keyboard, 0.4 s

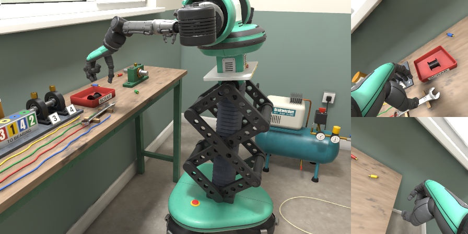R -34 261 1706, -5 100 3, -86 -6 51, 17, tips 15 24 125, 15 69 125, 6 44 75, -10 40 66, -21 39 60. L -274 298 1034, -1 100 2, 96 2 -27, 51, tips 15 -14 125, 24 -79 126, 6 -82 125, -10 -40 66, -21 -39 59. Base. Camera 1227, 0 40 92, 100 -1 0

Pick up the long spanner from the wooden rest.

R> x1 L> d1 f47 s41 e1 x12 thumb 0 -1 0 index 0 1 0 middle 0 3 0
